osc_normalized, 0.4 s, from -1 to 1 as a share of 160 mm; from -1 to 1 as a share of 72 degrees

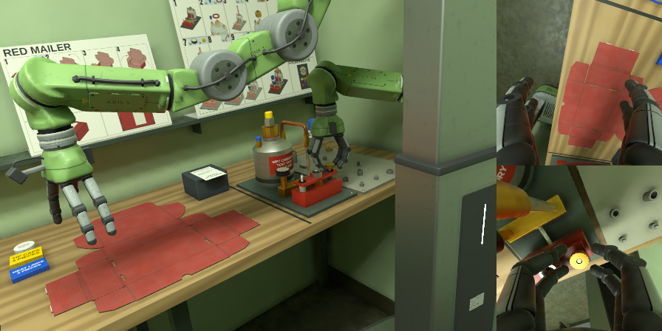R 237 94 91, 0 -1 -100, -25 -97 1, 33, tips 18 -24 146, 18 25 146, -18 24 146, -18 -25 146. L 73 763 179, 0 0 -100, 92 40 0, 126, tips 18 74 147, 18 -74 147, -18 -74 147, -18 74 147. Base. Camera -633 701 458, 88 -35 -31, -41 -91 -12

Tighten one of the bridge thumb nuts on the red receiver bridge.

[0.000, 0.000, -0.005, 0.002, 0.000, 0.019, 0.49, 0.000, 0.007, 0.000, 0.000, 0.000, 0.000, 0.000, 0.000, 0.000, 0.000, 0.000, 0.000, 0.000, 0.000, 0.000, 0.000, 0.000, 0.000, -1.00, 0.000, 0.000, 0.000, 0.000, 0.000, 0.000, 0.000, 0.000, 0.000, 0.000, 0.000, 0.000, 0.000, 0.000, 0.000]
